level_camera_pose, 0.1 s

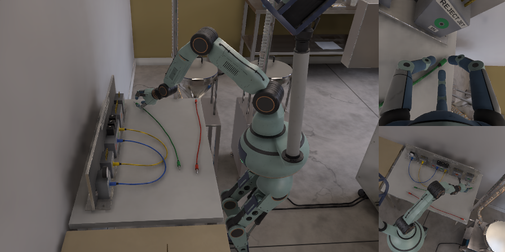R -259 954 1623, -66 59 46, 24 -42 88, 30, tips 0 -23 146, 20 12 147, -20 11 147. Base. Camera 1856, 1 57 82, 100 -2 0
R435739656434559546524458588030t500500500i500500500m500500500 B500500500

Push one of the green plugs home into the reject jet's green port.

R437739657440556557539458582030
